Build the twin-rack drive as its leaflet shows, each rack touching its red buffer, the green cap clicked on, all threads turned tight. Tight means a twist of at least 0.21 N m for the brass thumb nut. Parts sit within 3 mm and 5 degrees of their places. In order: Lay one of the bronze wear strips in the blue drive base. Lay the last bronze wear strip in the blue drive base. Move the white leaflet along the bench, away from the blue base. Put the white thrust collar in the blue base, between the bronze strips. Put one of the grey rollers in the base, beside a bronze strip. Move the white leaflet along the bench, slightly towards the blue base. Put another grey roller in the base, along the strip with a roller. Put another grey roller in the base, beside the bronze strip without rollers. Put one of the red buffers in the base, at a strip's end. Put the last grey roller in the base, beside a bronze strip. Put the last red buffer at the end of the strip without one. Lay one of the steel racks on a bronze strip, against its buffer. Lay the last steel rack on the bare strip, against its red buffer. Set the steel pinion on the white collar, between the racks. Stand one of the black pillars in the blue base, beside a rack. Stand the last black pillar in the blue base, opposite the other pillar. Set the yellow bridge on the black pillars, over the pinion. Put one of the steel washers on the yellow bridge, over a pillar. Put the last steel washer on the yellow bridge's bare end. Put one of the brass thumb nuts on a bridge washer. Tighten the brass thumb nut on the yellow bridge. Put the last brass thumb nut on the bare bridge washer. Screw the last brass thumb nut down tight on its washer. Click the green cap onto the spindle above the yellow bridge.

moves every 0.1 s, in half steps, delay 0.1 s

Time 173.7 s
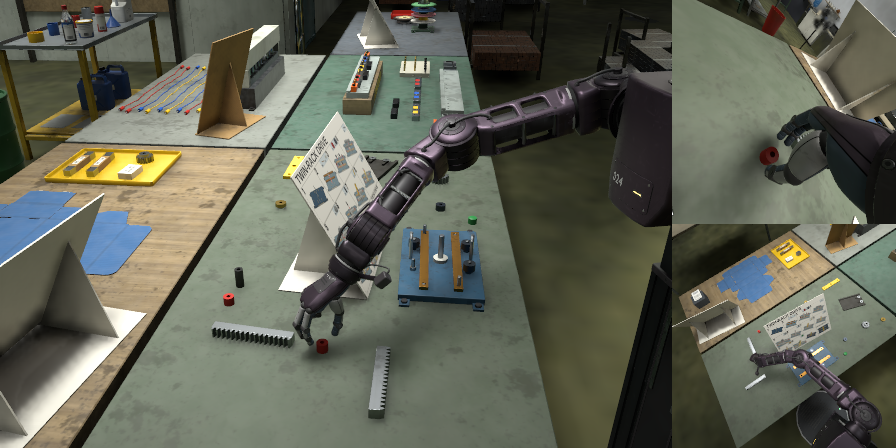C527 R488676480500600500407500462036t513515605i520564606m505563605r492534556l482532550e552604534

R503524500t500505500i500493500m500495500
R503514500t500505500i500493500m500495500
R501504498t500503499i500497499m500499499
Rt500509498i499496499m500496499r500500498l501501499
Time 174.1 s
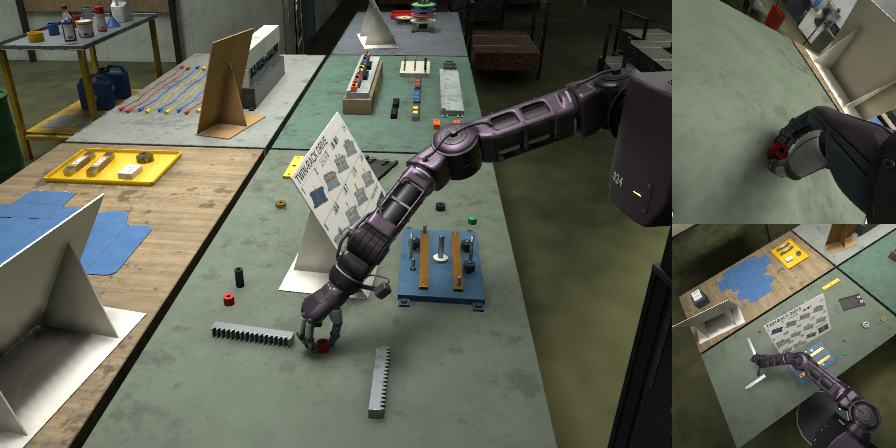C527 R488681480500600500407500463018t513524605i520555606m505554605r492534556l482532550e554608532

Rt501513496i499494498m500494498l501500498
Rt501509498m500495499r500500497l501500498
Rl501500498
Rt501507498r500500498l500500498
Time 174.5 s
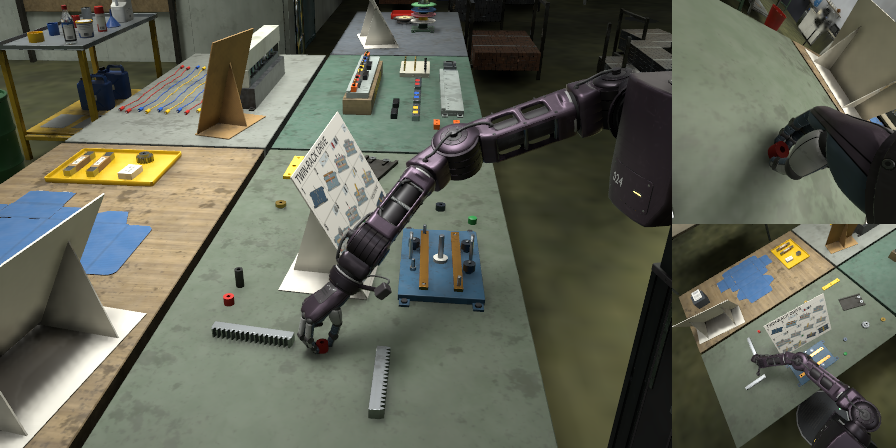C527 R488681480500600500407500463015t512526604i520554605m505552605r492534553l483533547e554608531

Rt501507498i499495499m500498499r500500498l500500498
Rt501506498i499496499r500500498l500500498
R501492498t501505499i499497499r500500498l500501498
R501480498l500501499
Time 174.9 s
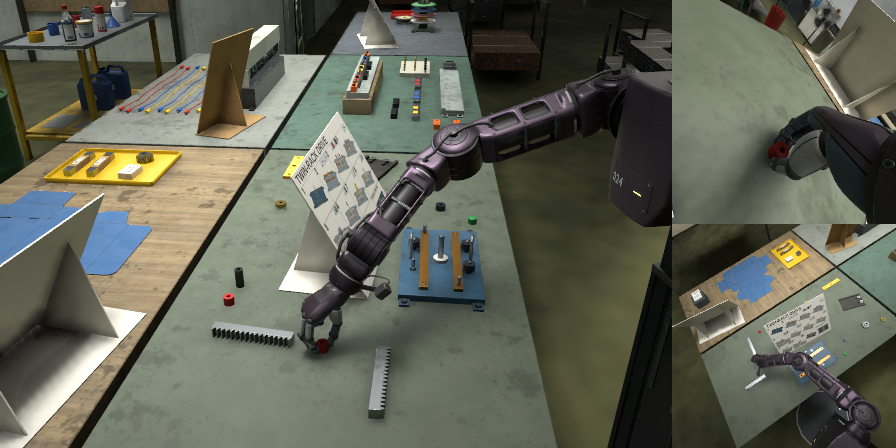C527 R488680480500600500407500462015t513525604i520554605m505552605r492534550l482533545e553608531

R501456498r499501499
R503430500l500501500
R503412500
R504406498e489438527
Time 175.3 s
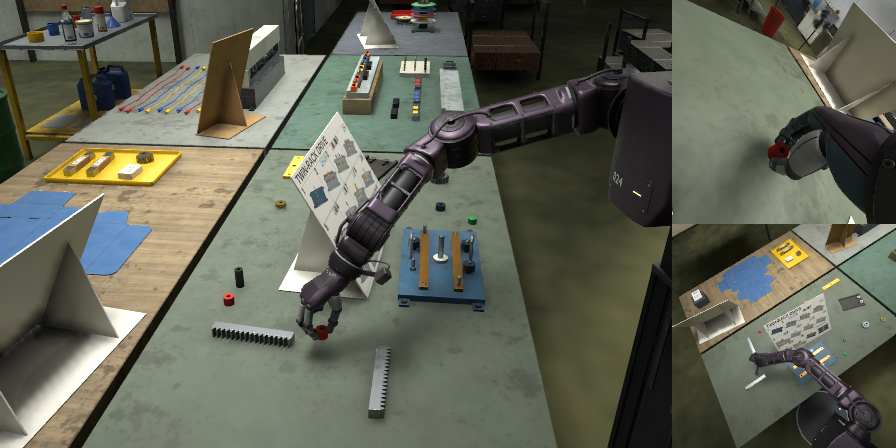C527 R488669480499600500407500463016t513525604i520554605m505552604r491535549l482534544e552601536

R502416497t501507498i500496499r500501499e490444515
R501440498t501508498l500500499
R501466498t501507498r500501498
R503486500t501505499r500500499
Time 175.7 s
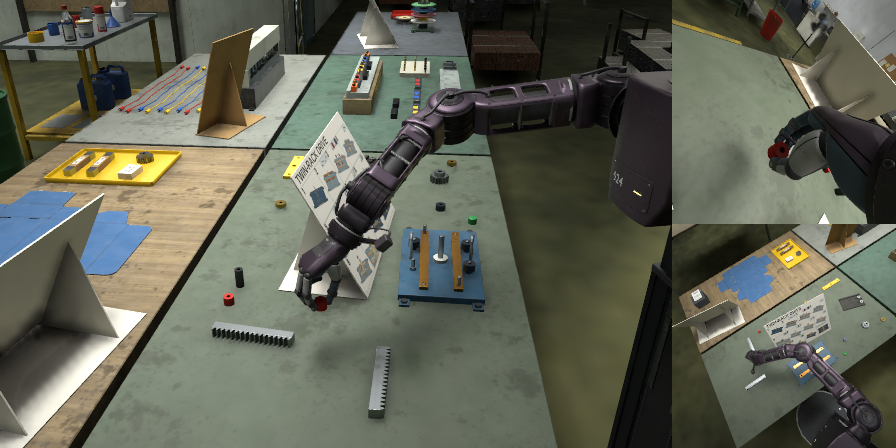C527 R488656480500600500407500463015t513526604i520554605m505552604r491536548l482534544e550592539

Ri499497499
Rr500499501l500500501
R502498497
hold
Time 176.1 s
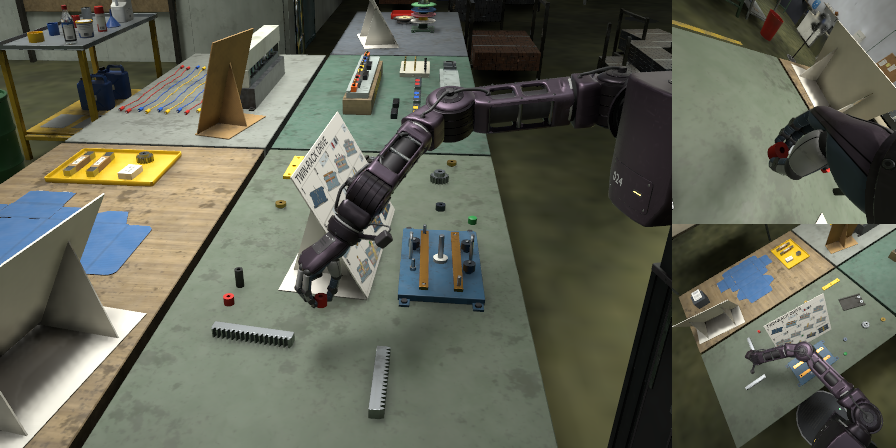C527 R488656480500600500407500463016t513525604i520554605m505552604r491535549l481534544e550592539

hold
hold
hold
hold
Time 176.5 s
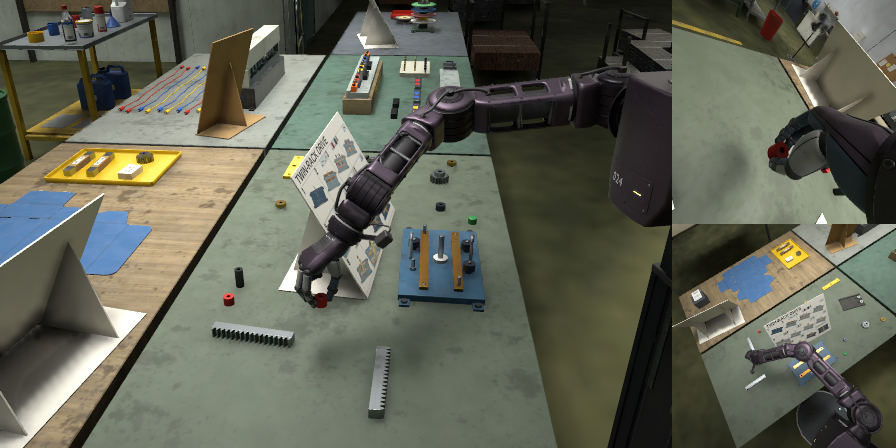C527 R488656480500600500407500463016t513525604i520554605m505552604r491535549l481534544e550592539

B496500500
B485500500
B469499500
B455499500
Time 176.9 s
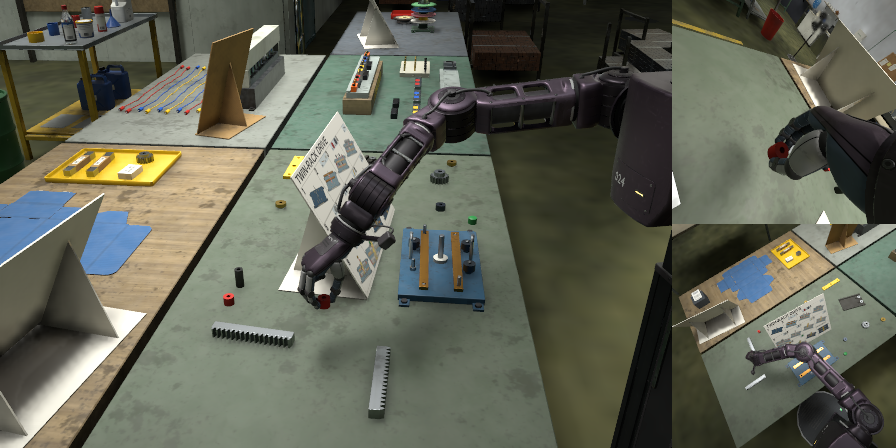C527 R492657481500600500407501463016t513525604i520554605m505552604r491535549l481534544e556592541

B446499500
B442499500
R501502496 B445498500
B455499500
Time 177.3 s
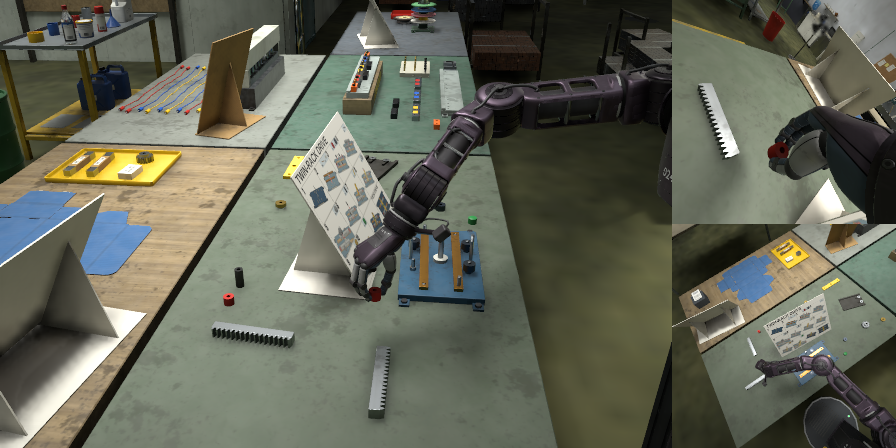C527 R518655484499600500407500462016t513525604i520554605m505552604r491535549l481534544e579592544

B468499500
B485500500
hold
hold
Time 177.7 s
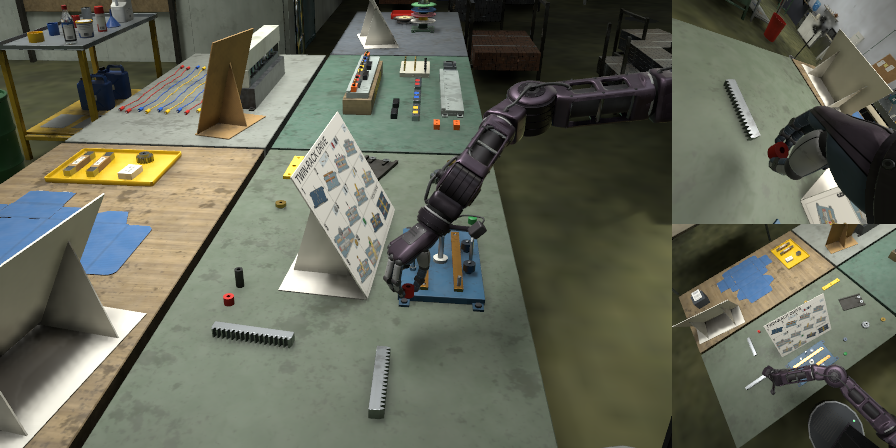C527 R526655486499600500407500463016t513525604i520554605m505552604r491535549l481534544e588592544

hold
hold
hold
R509496512500498500500
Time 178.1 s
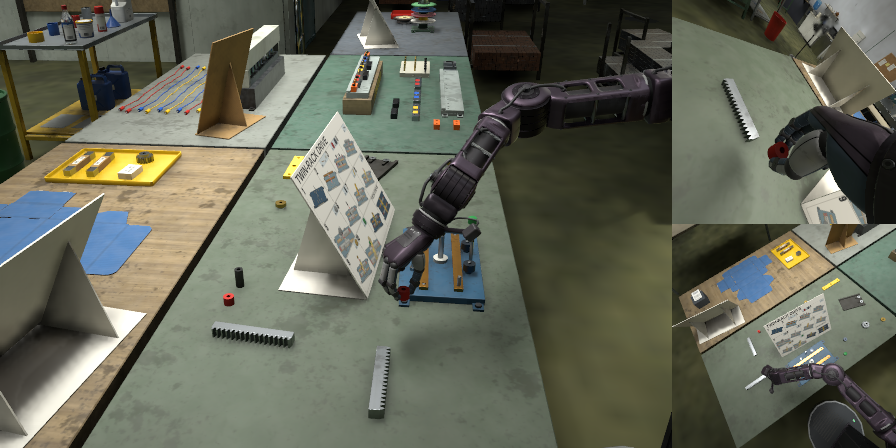C527 R525655485500600500407500462016t513525604i520554605m505552604r491535549l481534544e587592545

R509500530500496500500
R516500561500490500500
R525498588500486500500
R532498614500482500500t500506499m500497499e528488616
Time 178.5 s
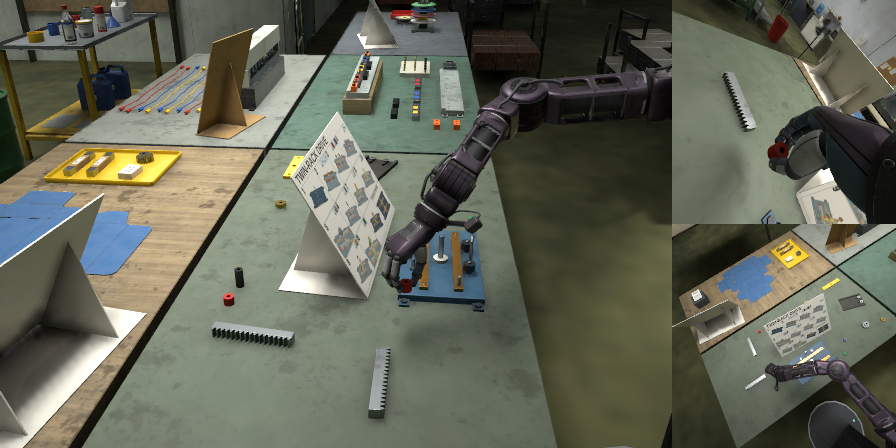C527 R527656496500600500410500457016t513525604i520554605m505552604r491535549l481534544e589591557

R535498627500480500500t500507498r500501499l501500499e538484619
R537498634500478500500t501508497i500496499m500496498e546484616
R537498634501478498500t501509497
R537498634500478497500t501508498i500495499r500500499l500501499
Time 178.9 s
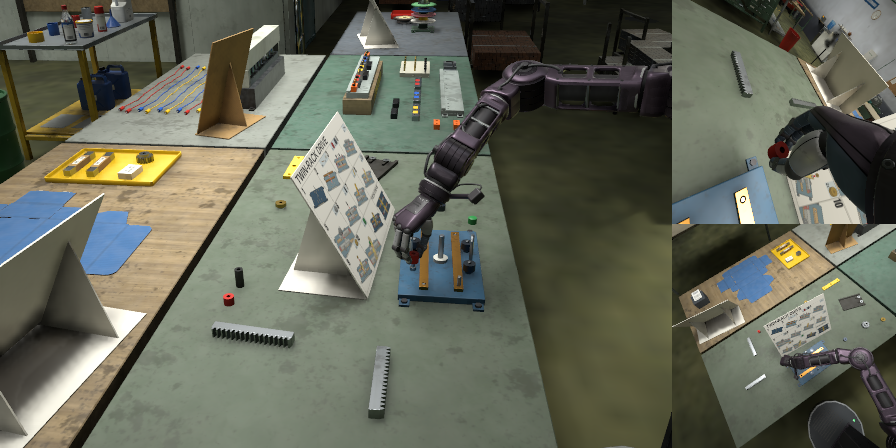C527 R534655522499600500417499445015t513526604i520554605m505552604r491536548l482534544e598588580

R536498635500478497500t501511497i499494499m499494498
R536498635500478500500t501512497
R535498637500478500500r500501499
R536500635500478500500t501510497m500496498
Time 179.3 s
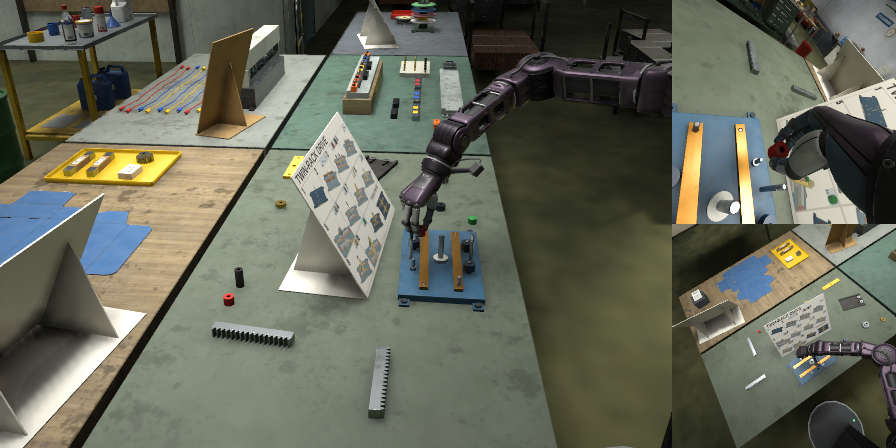C527 R541655550499600500426499433014t513526604i520554606m504551604r492536547l482535543e612590597

R536500633501478498500t501508498i499496499
R534502621500480500500t501506498i499497499m500497499
R529510609500482500500t500506499m500498499
R522534579500486500500t500505499i500496499r500499501l500499501
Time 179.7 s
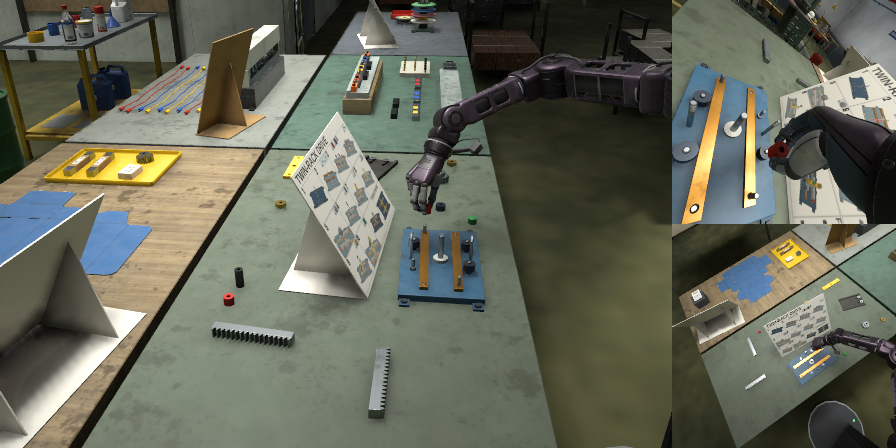C527 R547656574500600499435499424015t513526604i520555605m504551604r492537547l482535543e622593605

R513554548m501499500e500520497
R507556521503496500500r500499502
R501542506t500504499i499497499l501500501
R503524500i499498499l501500502
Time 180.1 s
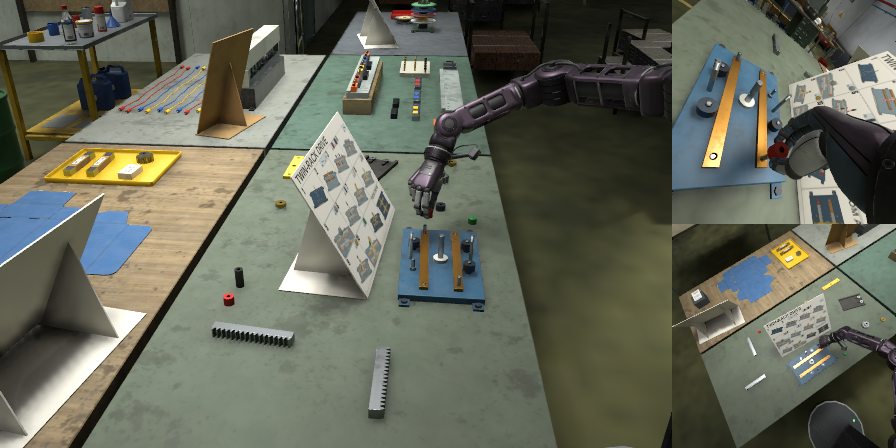C527 R548666581500600500438500421015t512525604i521554605m505552605r492535549l482534544e622597604

Rr500500501
Rt501504499r500500501
Rl500499501
hold
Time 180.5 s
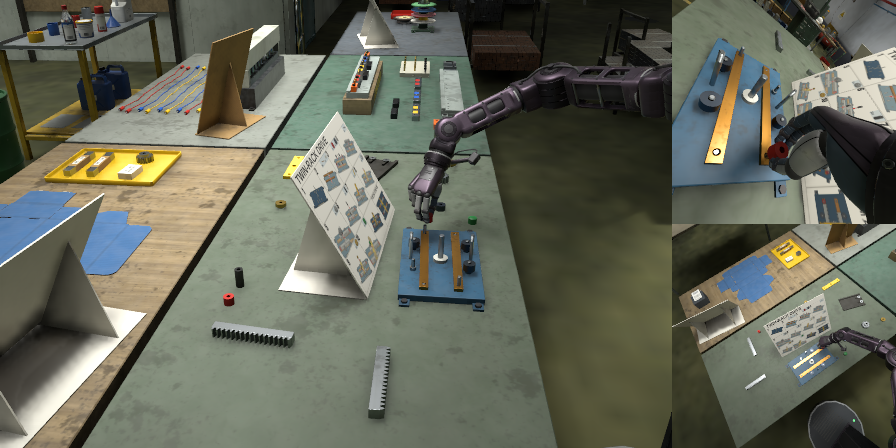C527 R549667581500600500438500421016t513525604i520555605m505552605r492535550l482534546e622597604

Ri499497500
hold
R500498497t501505499
Rt501504499
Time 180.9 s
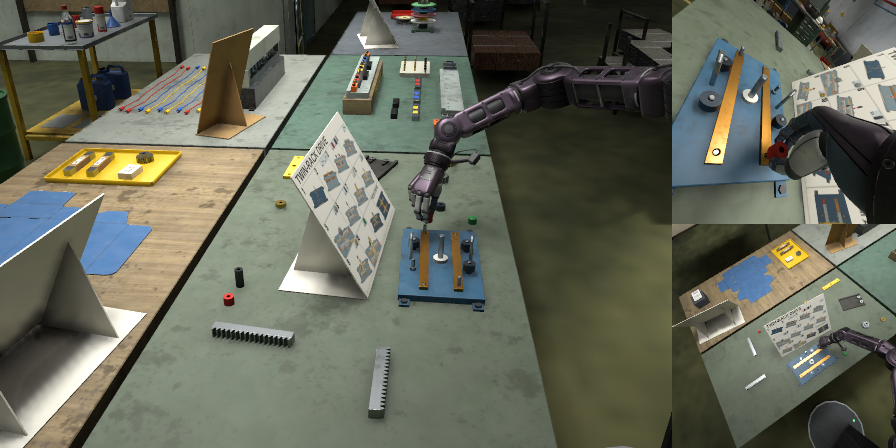C527 R548667581500600500438500421016t513525604i520555606m505552605r492535550l482533546e622597604

Ri500497499
Rt500504499
hold
Rr500500501
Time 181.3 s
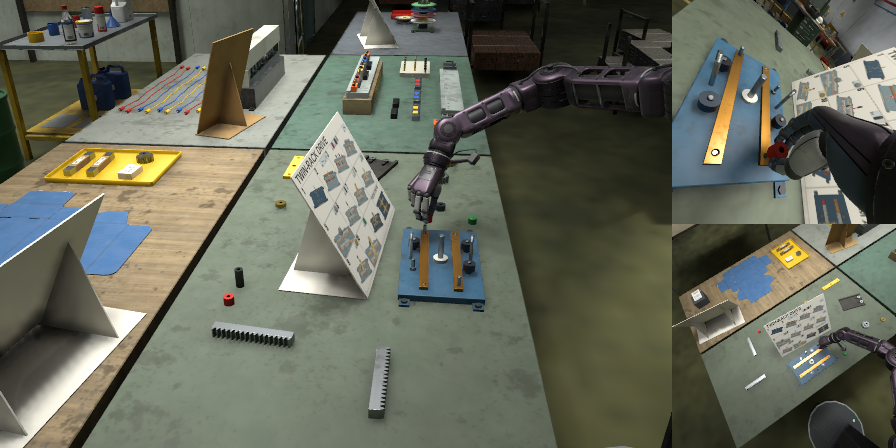C527 R548667581500600500438500421015t513525604i520554605m505552605r492535550l482533546e621597604

R500500497
R498504496497500500500
R494508495
R494508495496500499500
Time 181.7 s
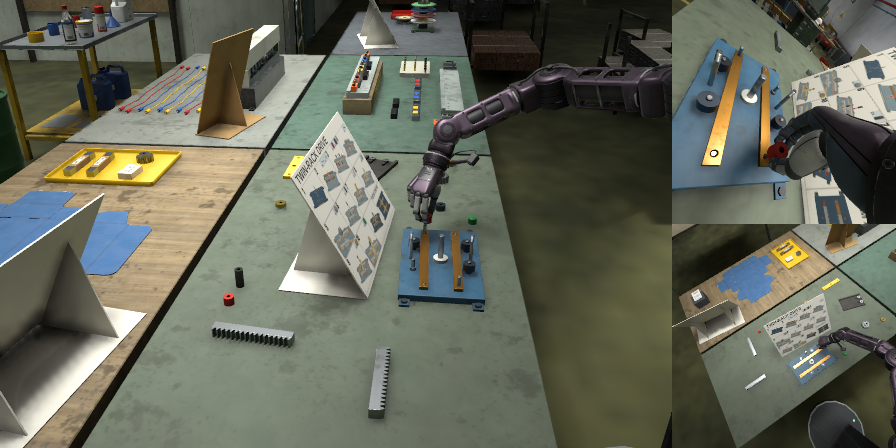C527 R548668581500600499438499421015t513525604i520554605m505552605r492535551l482533546e621598603

R495506496
R500506497
R501508498
R501508498
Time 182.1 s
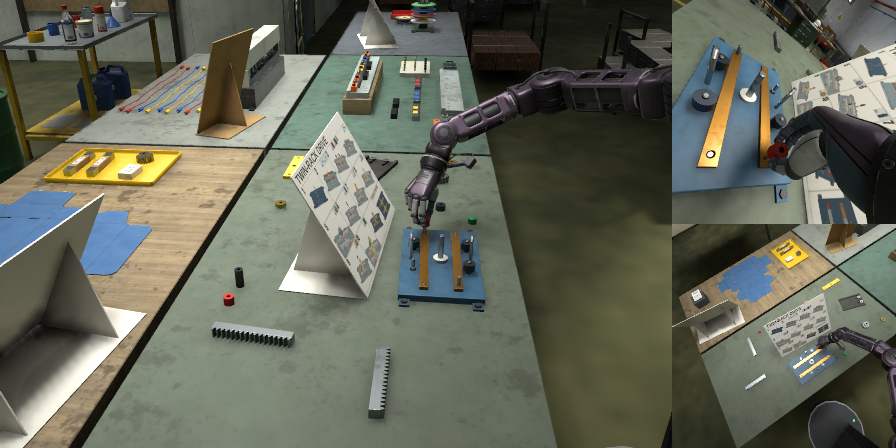C527 R547670581500600497438498421015t513525604i520554605m505552605r492535551l482533546e619600602

hold
hold
hold
R502508497502500501500
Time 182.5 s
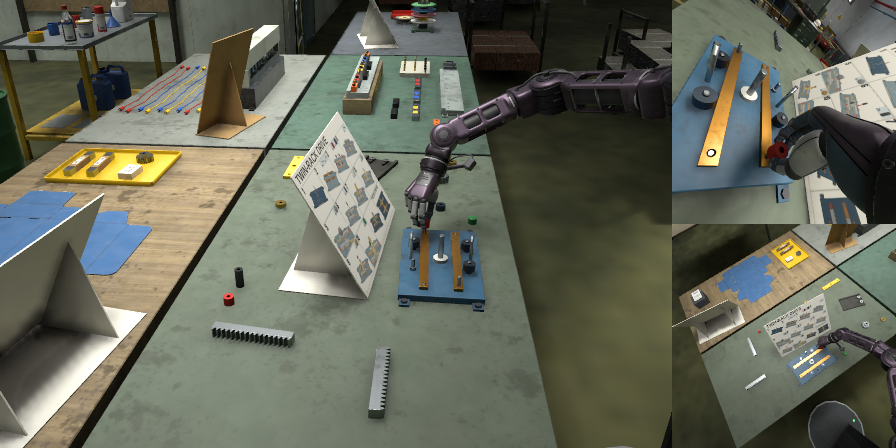C527 R547671581500600497438498421016t513525604i520554605m505552605r492535551l482533546e619600601

R502516497502500504500t501503500i499498500m500499500
R502520497502500504500t500501500i500499500
R501518498502500504500t500499500i500501500m500501500
R501512498503500502500t500497500i500503500m500503500
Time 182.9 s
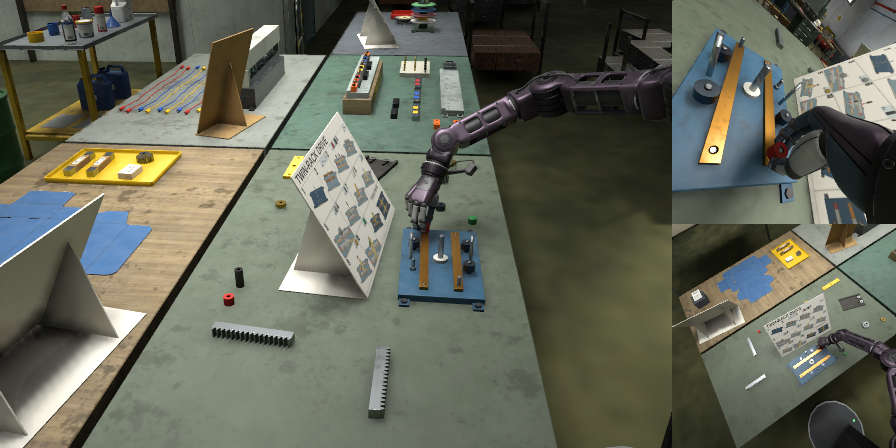C527 R547674581498600498438498421017t513524605i520555606m506552605r492535551l482533546e619602601

Rt500495500i500505500m500506500
Rt500493500i500507500m500509500r500500502l500500501
Rl500499503
hold
